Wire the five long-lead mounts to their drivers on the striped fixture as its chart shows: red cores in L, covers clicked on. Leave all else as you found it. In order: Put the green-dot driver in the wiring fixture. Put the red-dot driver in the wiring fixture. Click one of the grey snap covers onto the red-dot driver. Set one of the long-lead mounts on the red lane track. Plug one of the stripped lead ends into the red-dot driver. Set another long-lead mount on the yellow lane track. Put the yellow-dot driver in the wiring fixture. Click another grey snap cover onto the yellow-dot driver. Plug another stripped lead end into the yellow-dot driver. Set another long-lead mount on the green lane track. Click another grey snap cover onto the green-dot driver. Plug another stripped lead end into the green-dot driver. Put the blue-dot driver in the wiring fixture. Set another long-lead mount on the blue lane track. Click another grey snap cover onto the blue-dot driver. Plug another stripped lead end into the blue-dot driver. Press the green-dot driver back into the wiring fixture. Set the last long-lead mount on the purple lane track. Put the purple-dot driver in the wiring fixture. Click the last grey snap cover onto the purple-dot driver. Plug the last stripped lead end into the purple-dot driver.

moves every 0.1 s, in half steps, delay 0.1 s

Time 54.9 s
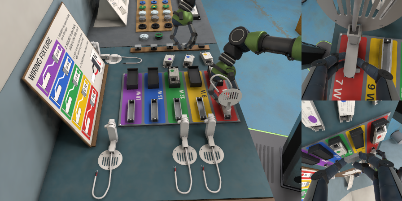C544 R530652496505577436597480484020t500480645i512524646m488510643e629591520 L564677435508590458400506494019t500517643i512481646m488480646e630593399

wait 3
L500496500t500486495i500512496m500512496
Lt500499500i500501500m500501500
Lt500501500i500499500m500499500
L501496502t500503500i500498500m500498500
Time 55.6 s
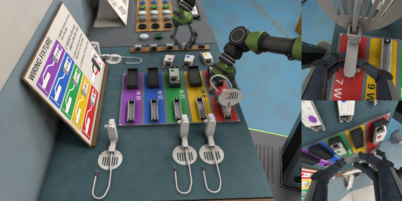C544 R530652496505577436597480484020t500480645i512524646m488510643e629591520 L564676435508590458400506495021t500518643i512480646m488480646e630593399

L501492502t500503500i500497500m500497500
L501486506t500506501i500494500m500495500
L499472512499502498500t500507501m500495500
L494458516497504497500
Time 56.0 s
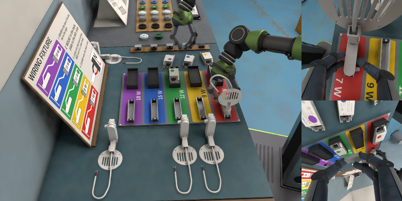C544 R530652496505577436597480484020t500480645i512524646m488510643e629591520 L563675436507590458400506495028t500522644i512476647m488476647e630593399

L487446515483508492500t500504501
L481444506469514485500t500503501
L472444495453522478500
L464444488440528470500
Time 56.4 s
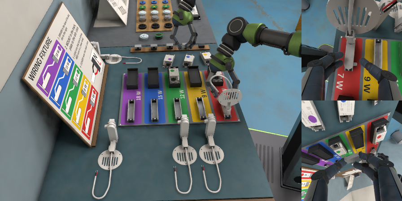C544 R530652496505577436597480484020t500480645i512524646m488510643e629591520 L561667437509587451400509498038t500528645i512472647m488472647e627593402

L460444485432532465500
L461442482429532464500
L463442482428532462500
L465442481430530462500
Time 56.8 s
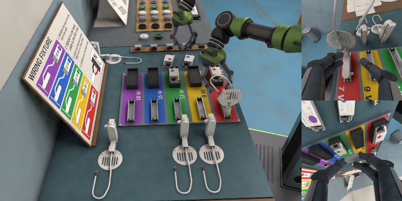C544 R530652496505577436597480484020t500480645i512524646m488510643e629591520 L555658434511561421405529508039t500529645i512472647m488472647e618594413

L467446480434528462500
L471454480440524466500
L479466483455516474500
L488480488471510485500
